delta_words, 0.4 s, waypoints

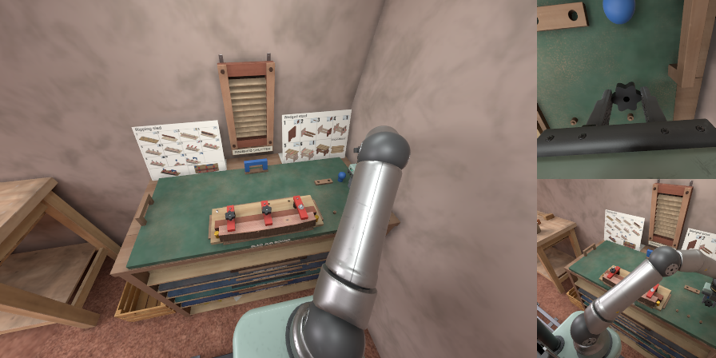R 419 619 610, 0 100 1, 98 0 18, 40. Base. Camera 718, 0 69 72, 100 0 0

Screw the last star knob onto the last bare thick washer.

R left 33 up 61 near 16 ccw 18 close 10 B500501500
